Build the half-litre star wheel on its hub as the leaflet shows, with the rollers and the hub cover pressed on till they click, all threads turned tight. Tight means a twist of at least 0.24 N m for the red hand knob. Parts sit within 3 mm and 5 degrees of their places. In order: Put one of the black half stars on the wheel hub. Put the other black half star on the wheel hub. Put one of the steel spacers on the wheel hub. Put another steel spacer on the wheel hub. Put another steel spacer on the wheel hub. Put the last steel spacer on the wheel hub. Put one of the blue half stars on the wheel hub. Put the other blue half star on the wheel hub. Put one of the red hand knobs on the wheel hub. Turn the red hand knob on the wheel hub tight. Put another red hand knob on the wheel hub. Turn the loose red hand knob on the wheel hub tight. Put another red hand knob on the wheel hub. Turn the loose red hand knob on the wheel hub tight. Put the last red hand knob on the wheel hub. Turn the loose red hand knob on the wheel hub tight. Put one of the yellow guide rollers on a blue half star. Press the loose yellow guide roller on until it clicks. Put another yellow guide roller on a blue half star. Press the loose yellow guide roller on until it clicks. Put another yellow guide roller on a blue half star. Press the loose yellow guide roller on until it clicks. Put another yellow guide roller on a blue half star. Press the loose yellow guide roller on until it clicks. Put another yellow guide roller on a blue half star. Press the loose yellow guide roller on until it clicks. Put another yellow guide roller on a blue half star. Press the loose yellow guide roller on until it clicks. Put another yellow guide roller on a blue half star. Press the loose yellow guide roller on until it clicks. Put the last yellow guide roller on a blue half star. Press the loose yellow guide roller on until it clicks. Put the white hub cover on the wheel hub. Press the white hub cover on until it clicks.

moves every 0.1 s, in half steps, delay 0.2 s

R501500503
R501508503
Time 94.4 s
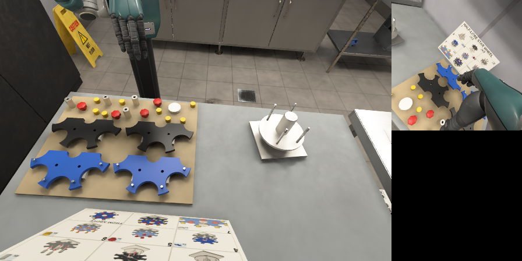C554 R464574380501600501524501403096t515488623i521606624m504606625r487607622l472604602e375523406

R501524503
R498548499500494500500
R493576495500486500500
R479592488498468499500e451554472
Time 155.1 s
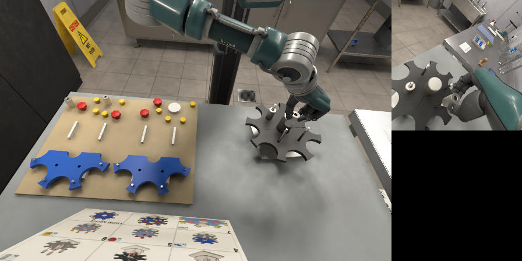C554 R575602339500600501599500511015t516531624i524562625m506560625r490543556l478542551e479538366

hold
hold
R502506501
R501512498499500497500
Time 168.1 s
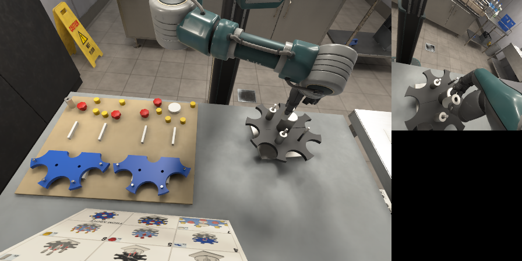C554 R576601346499600500556500583014t516531624i524559625m506561626r490542556l478542551e496548361

R537516493
R511512498t500520494m499488495r500501499
R502504501
hold
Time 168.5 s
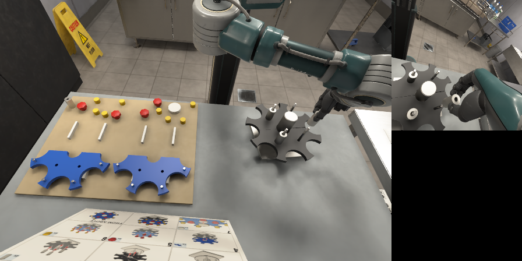C554 R593602341500600500554500584014t516531624i524559625m506561626r490542556l478542551e513549358

hold
hold
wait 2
R499498504
hold
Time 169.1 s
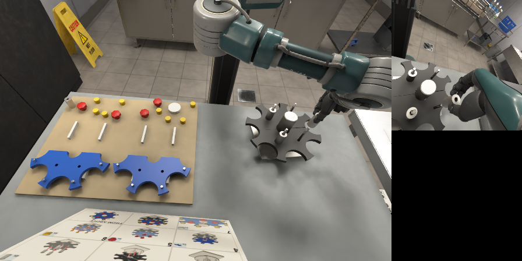C554 R593603341500600500554500584014t515530625i524559625m506561626r490543556l478542551e514549359

hold
hold
R502504501498498499500
R502510501497498497500
R502512501
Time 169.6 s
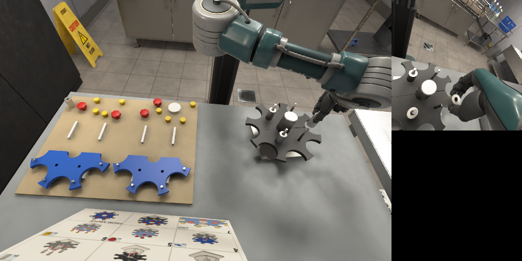C554 R592603341500600500554500584014t515530625i524559625m506561626r490543556l478542551e513549359

R499508502
R501506503
R501508503
R503510503
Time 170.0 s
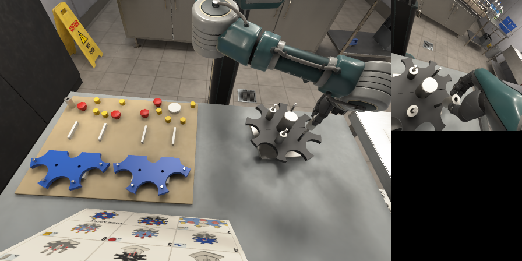C554 R592605341502600499553500585014t515530625i524559625m506561626r490543556l478542551e513551359

R501510503
R501510503
R501510503e504502501
R501510503t499520493i499492497m500488494e504502501
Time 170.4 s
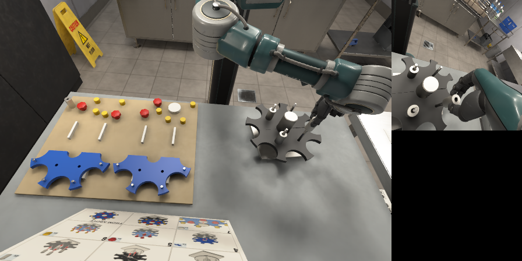C554 R592607341502600499553500585014t515530625i524559625m506561626r490543556l478542551e513552359

R501510503e504504501
R503510503e506504500
R503508503
hold
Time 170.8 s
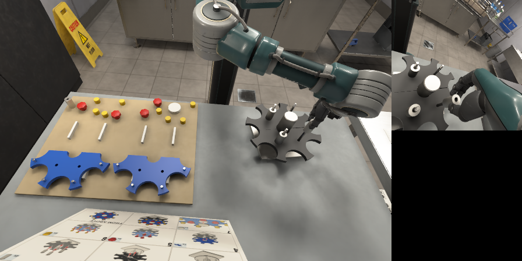C554 R592610341502600499553500585014t515531625i524558625m506561626r490543556l478542551e513553359

hold
hold
R501512503
R501526503
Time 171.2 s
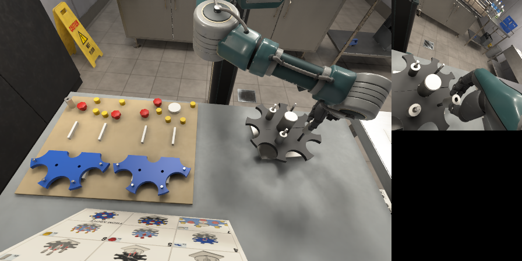C554 R592611341502600499553500585014t514530625i524558625m506561626r490543556l478542551e514553359

R501536503t501520493
R501538503
R501536503
R503530503
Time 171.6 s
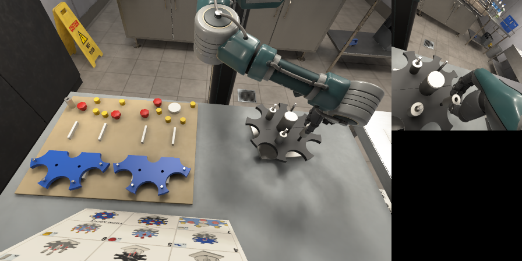C554 R592617341501600499553500585014t514530624i524558625m506561626r490543556l478542551e514555360

R502522501
R502516501
R501512503
R503508503
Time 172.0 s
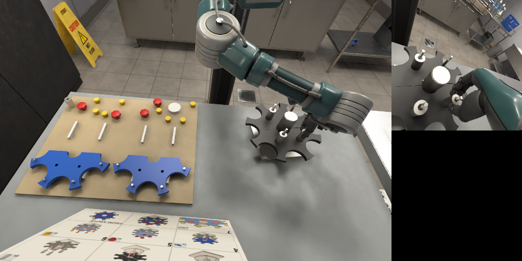C554 R592623341502600499553500585014t515530624i524558625m506561625r490543556l478542551e516559361

hold
hold
Rt501510497i499497499m500494497
Rt500501500i500501500m500499500
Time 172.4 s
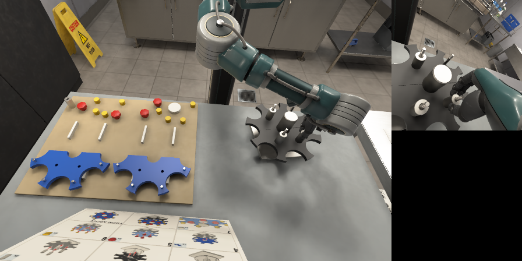C554 R592624341502600499553500585014t515530624i524558625m506561625r490543556l478542551e516560361

R502498501t500499500m500501500
R502496501t499499500i500502500m500502500
R501484503t499498500i500502500m500502500e499490497
R500468504500502500500t499498500i500502500m500503500e494478493
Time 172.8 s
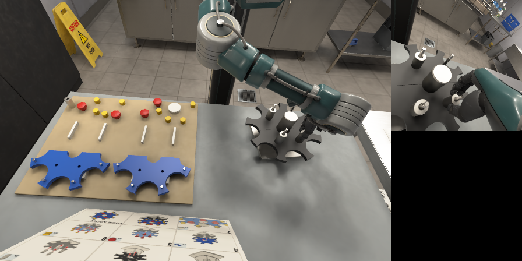C554 R592624341501600499553500585018t515528625i524560625m506562625r490543556l478542551e516560361

R496446505t500492499i500510500m500508500r500499504l501498502
R484432507500506500500t500489500i500514500m500512500l500499503
R459424512500516500500t500492500r500498507l501498506
R429426518500528500500i499507500l500499504
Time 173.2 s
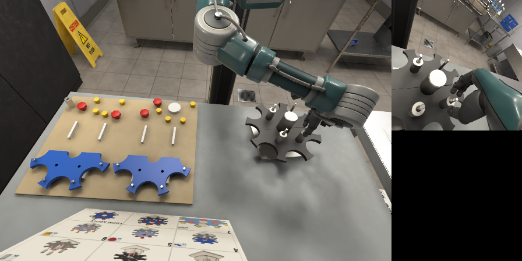C554 R592616341502600499554500584029t515523624i524567625m506568625r490542558l479541552e514556360

R405428524500536500500r500500504e370464521
R392426525502542501500r500500502l500500502e360456534
R389426528502544501500r500500502
R388428530502544501500
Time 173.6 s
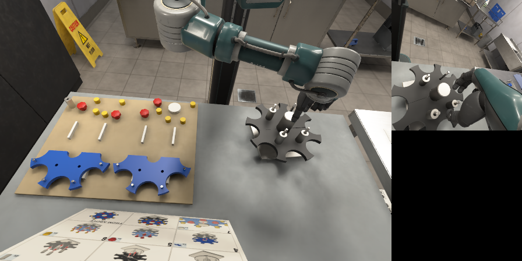C554 R576600344501600498570500571044t514517625i524576625m506576625r490541564l478540557e494549361

R390432529502544501500r500500502l500500501
R396440526502542501500
R412454522500536500500e410474577
R432472517500528500500
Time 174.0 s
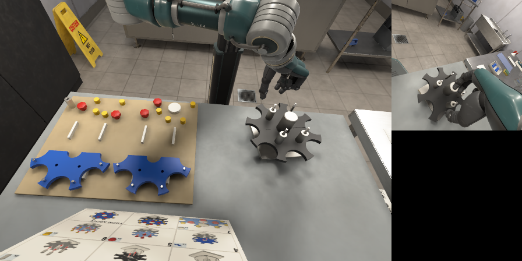C554 R552586349501600498589500545044t514517625i523576625m506576625r490541566l478540559e466542374

R460496510502516501500
R481514505502508501500
R496514505
hold
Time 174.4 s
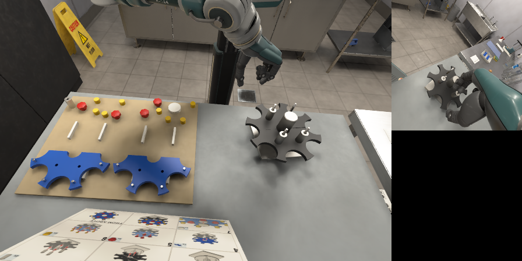C554 R540582352501600499596500529044t514517625i523576625m506576625r490541566l478540559e451538387

hold
R501498503
hold
hold
R502500501
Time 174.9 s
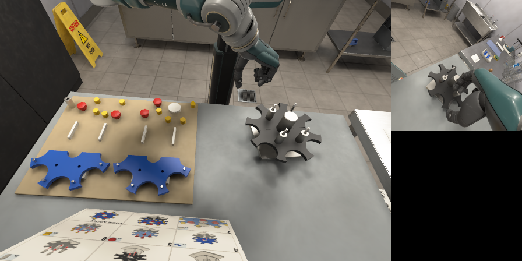C554 R539583353501600499596500528044t514517625i523576625m506576625r490541566l478540559e450539388

hold
hold
hold
Re499510502
Re503524499
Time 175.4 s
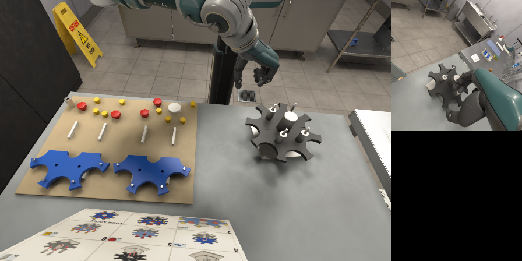C554 R539583352501600499596500528044t514517625i523576625m506576625r490541566l478540559e451539388

R503500503e502540501
Re507548498
Re509548499
Re511550500
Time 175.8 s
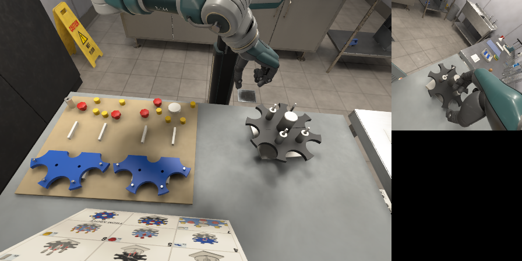C554 R539583352501600499596500528044t514517625i523576625m506576625r490541566l478540559e451543388

Re513554501
Re515552499
Re517554500
Re522556500
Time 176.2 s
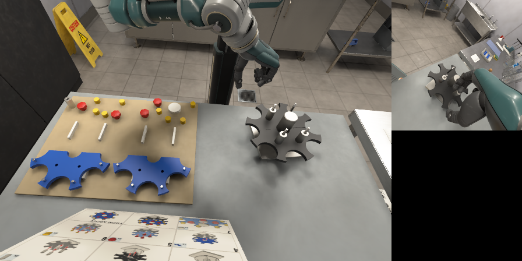C554 R539583352501600499596500528044t514517625i523576625m506576625r490541566l478540559e453553388

Re528560500
Re532560500
Re537560499
Re528544500
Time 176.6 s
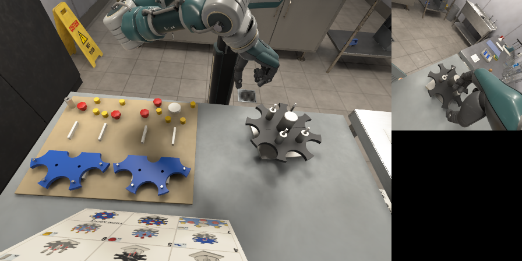C554 R539583352501600499596500528044t514517625i523576625m506576625r490541566l478540559e460568387

hold
hold
R500514504
R497530503500502500500
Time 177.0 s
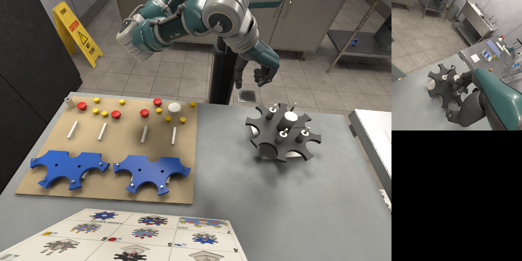C554 R539583352500600499596500528044t514517625i523576625m506576625r490541566l478540559e463574387

R478542507500510500500
R454542512500518500500
R419532522500532500500
R396518526500540500500
